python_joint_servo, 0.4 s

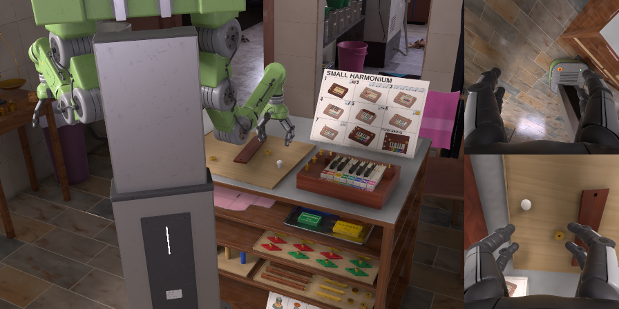R joints 42 -7 23 98 113 155 15, 339 -437 877, -2 0 -100, 56 83 -1, 84, tips 18 -51 147, 18 50 147, -18 50 147, -18 -50 147. L joints 25 -35 93 60 72 -161 136, 399 349 1011, 0 0 -100, 0 -100 0, 126, tips 18 74 147, 18 -74 147, -18 -74 147, -18 74 147. Torso joints 766. Base. Camera -1388 -15 1715, 88 -13 -45, -16 -99 -4
right.servo_j([0.737, -0.117, 0.409, 1.708, 1.969, 2.708, 0.269])
right.gripper.move(0.084)
right.move_thumb(0.018, -0.051, 0.147)
right.move_index(0.018, 0.050, 0.147)
right.move_middle(-0.018, 0.050, 0.147)
right.move_ring(-0.018, -0.050, 0.147)
left.servo_j([0.444, -0.614, 1.615, 1.049, 1.253, -2.817, 2.379])
left.gripper.move(0.126)
left.move_thumb(0.018, 0.074, 0.147)
left.move_index(0.018, -0.074, 0.147)
left.move_middle(-0.018, -0.074, 0.147)
left.move_ring(-0.018, 0.074, 0.147)
torso.move(0.766)
base.move(0.000, 0.000, 0.000)

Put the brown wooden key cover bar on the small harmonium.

right.servo_j([0.481, 0.033, 0.202, 1.686, 2.168, 2.485, 0.691])
right.move_middle(-0.018, 0.051, 0.147)
left.servo_j([0.446, -0.616, 1.617, 1.050, 1.254, -2.818, 2.379])
